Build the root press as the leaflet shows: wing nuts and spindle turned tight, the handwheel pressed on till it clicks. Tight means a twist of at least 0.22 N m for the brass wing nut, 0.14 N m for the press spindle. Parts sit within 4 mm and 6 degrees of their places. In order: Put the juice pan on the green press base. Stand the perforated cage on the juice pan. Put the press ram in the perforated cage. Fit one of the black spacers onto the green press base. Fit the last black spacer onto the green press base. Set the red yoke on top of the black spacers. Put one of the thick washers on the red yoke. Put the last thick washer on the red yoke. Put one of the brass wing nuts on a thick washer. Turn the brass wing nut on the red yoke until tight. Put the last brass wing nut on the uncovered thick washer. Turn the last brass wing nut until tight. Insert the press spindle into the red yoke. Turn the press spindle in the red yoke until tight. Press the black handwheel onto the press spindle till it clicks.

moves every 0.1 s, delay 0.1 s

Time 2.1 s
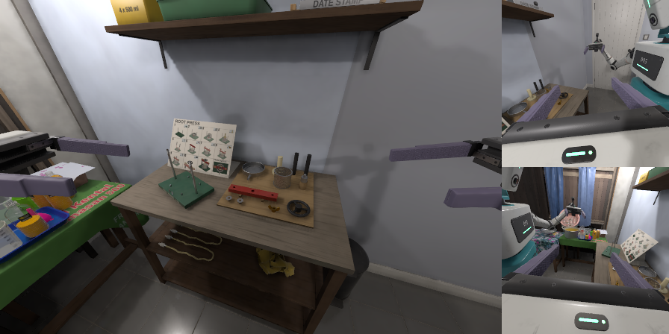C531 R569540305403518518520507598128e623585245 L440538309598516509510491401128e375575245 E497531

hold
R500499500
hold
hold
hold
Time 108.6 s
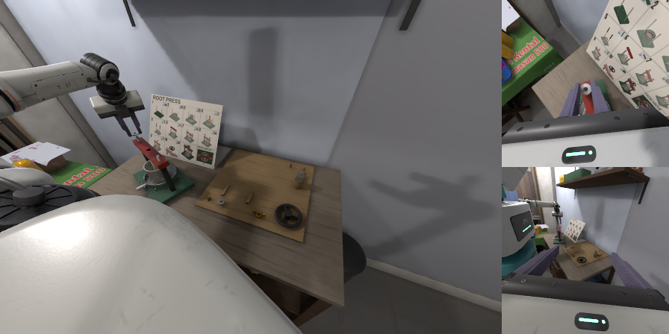C541 R605536234445518582584507555128e600581153 L386586397474590535580500559025e386526300 E543541

L500505500
L500505500
L500505500
L500505500
L500505500
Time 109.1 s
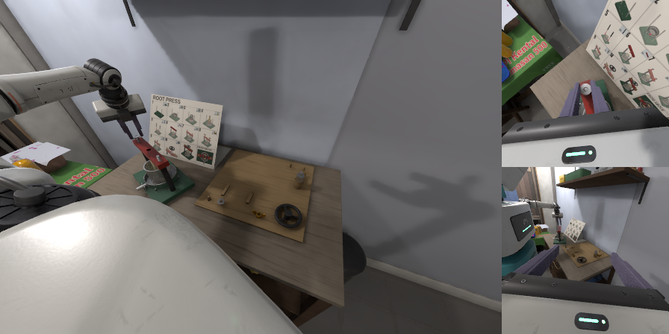C541 R605536234445518582584507555128e600581153 L386590397474590535580500559025e386526300 E543541

L500505500
L500505500
L500505500
L500505500
hold
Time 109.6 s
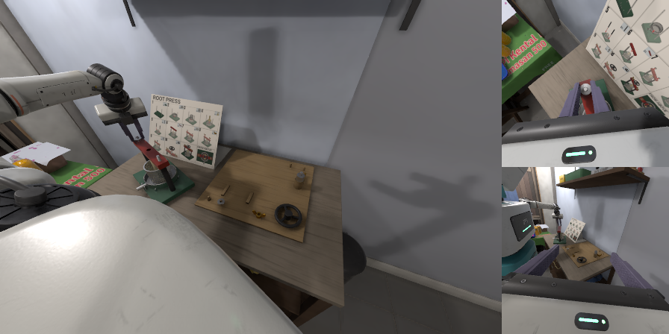C541 R605536234445518582584507555128e600581153 L386592397474590535580500559025e386526300 E543541

L500500500
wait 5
L500500500500500500513
hold
hold
hold
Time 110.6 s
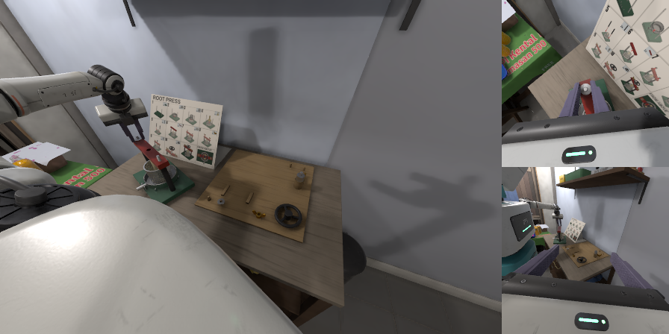C541 R605536234445518582584507555128e600581153 L386592397474590535580500559038e386526300 E543541

hold
hold
L501490498
L504480496
L514474492
L526473489500501500508
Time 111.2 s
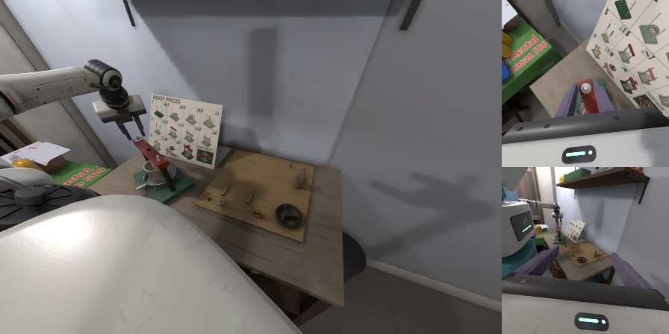C541 R605536234445518582584507555128e600581153 L387586396474590535580500559038e386525299 E543541

L539484486
L550497484500501500500
L555505483499502500500e504506510
L556507483499502500500
L555510482500502499500
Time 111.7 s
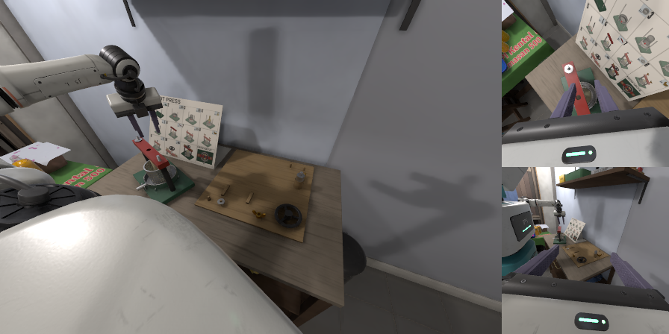C541 R605536234445518582584507555128e600581153 L416582386475590536582500557046e387526302 E543541

L553513480500503499500
L552517479499503500500
L550520479499503500500
L548523477
L546525475500502500500
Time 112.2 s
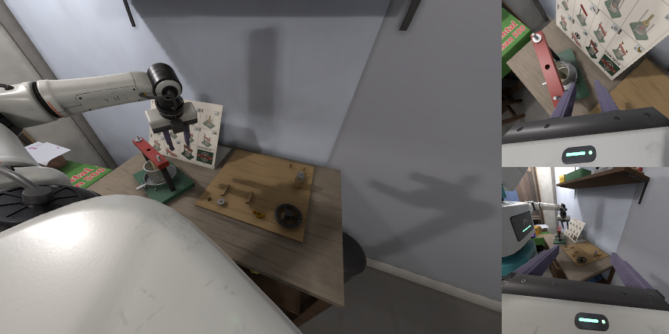C541 R605536234445518582584507555128e600581153 L444592374476590537585500553046e394532313 E543541

L544527473500503500500
L540530470499503499500
L536532468499502499500
L533533467500502500500
L528533468500502500500
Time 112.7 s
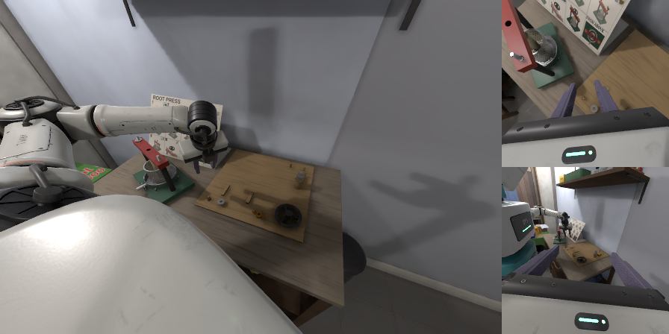C541 R605536234445518582584507555128e600581153 L465609357478590539587500549046e405544325 E543541

L523531472
L516525478499501500500e516517509
L511518485e510510506
L506509492
hold
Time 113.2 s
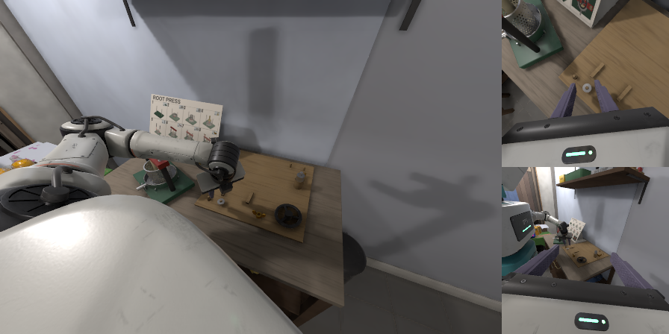C541 R605537234445518582584507555128e600581153 L473621346479590539588500548046e414553329 E543541

hold
hold
hold
L499508502
L499515504500500499500
L498519504
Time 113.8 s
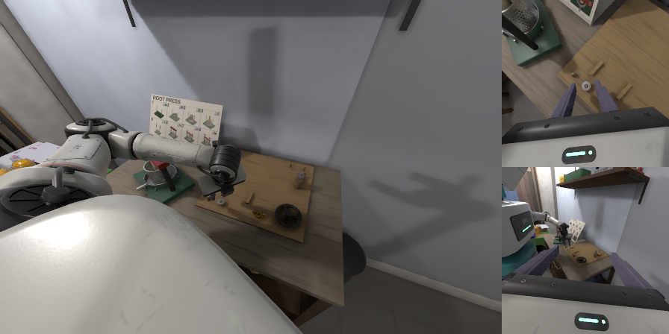C541 R605537234445518582584507555128e600581153 L473624347479590539588500548046e413553329 E543541

L498520504
L498519504
L498516504
L499509502
hold
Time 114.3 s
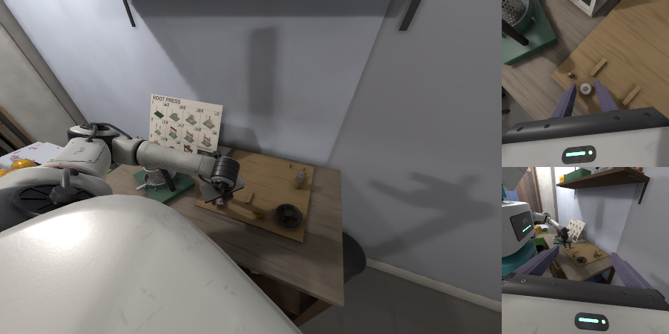C541 R605537234445518582584507555128e600581153 L472633349479590538588500548046e413555328 E543541

hold
L500500500500500500495
hold
hold
hold
L500500500500500500495
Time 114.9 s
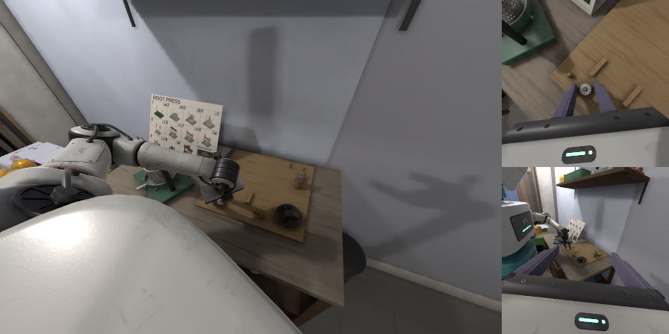C541 R605537234445518582584507555128e600581153 L472633349479590539588500548036e413555328 E543541

hold
L500500500500500500495
hold
L500499500500500500495
hold
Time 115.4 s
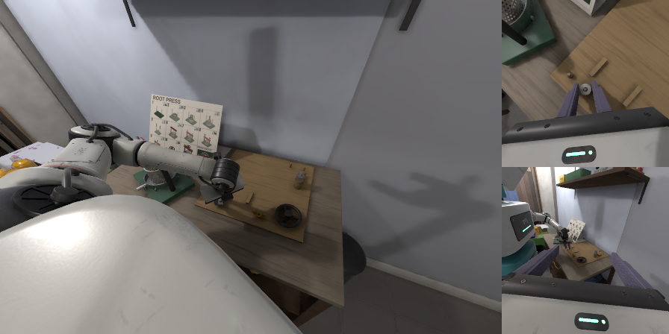C541 R605537234445518582584507555128e600581153 L472633349479590539588500548027e413555328 E543541

L500500500500500500495
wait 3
L500491500
L499479500
L495467503
L488459507
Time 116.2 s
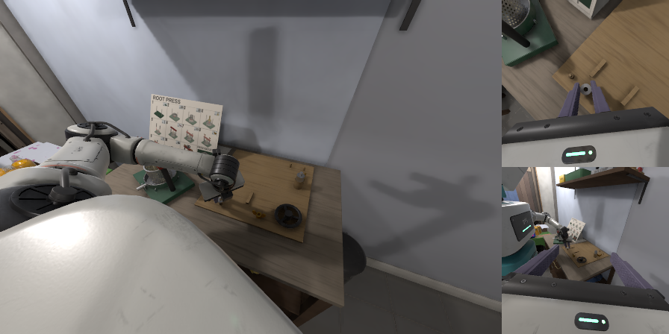C541 R605537234445518582584507555128e600581153 L472627349480590538588500548027e411551328 E543541

L478456512
L468456515
L463457514500501500500
L460459511
L457462509500501500500e469470457
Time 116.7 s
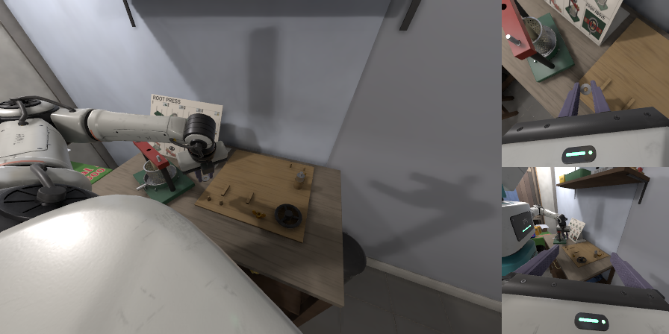C541 R605537234445518582583507555128e600581153 L456602356480590539588499547027e394532314 E543541

L454465509e472475453
L452468510500501501500
L451471511
L453476512500501501500
L459483512
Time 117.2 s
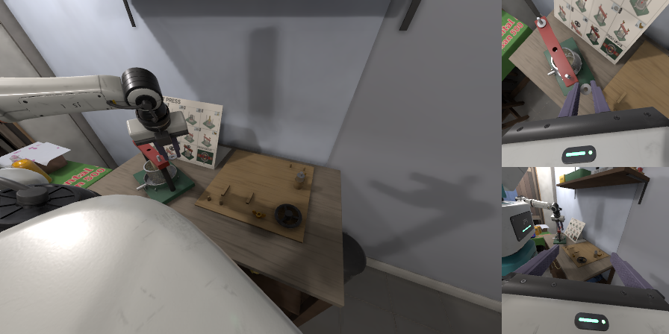C541 R605537234445518582583507555128e600581153 L428583362481590539589500545027e383521289 E543541

L473499508
L488512504
L497511501
hold
hold
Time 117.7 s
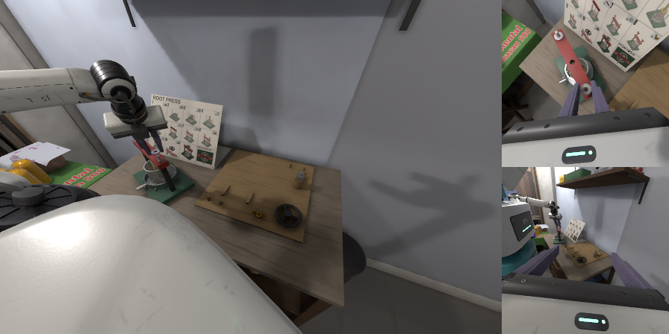C541 R605537234445518582584507555128e600581153 L421585365480590539589500545027e381519285 E543541

hold
L500501500
L500503500
L500505500501500499500
L500506500
L500506500
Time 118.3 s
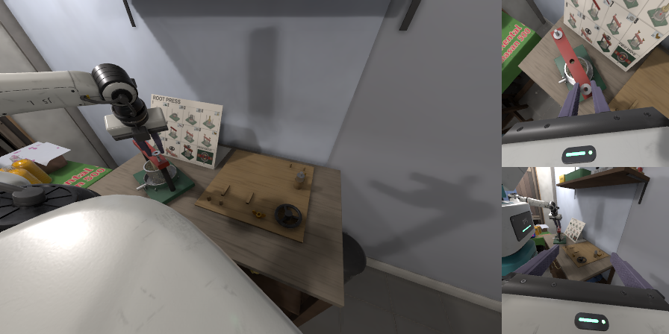C541 R605537234445518582584507555128e600581153 L420587365481590540589499545027e381519284 E543541

L500505500
L501505500
L501505500
L500505500
L500505500
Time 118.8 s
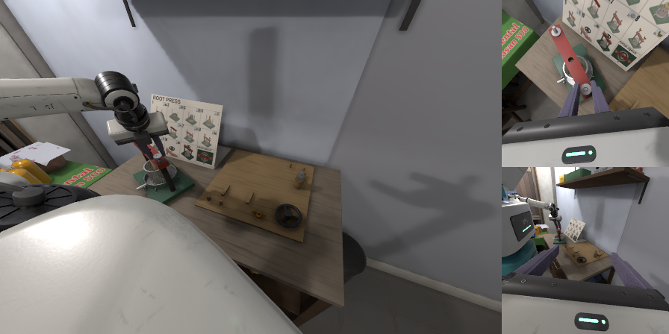C541 R605537234445518582584507555128e600581153 L421590365481590540589499545027e381519284 E543541

L500505500
L500505500
L500505500
L500503500
L500501500
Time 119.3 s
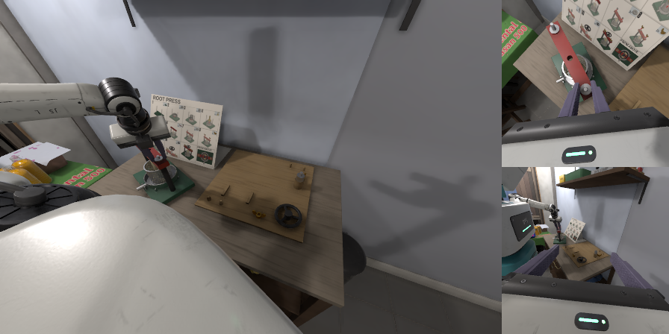C541 R605537234445518582584507555128e600581153 L421592365481590540589499545027e382519285 E543541

hold
hold
L500501500500500500511
L500500500
hold
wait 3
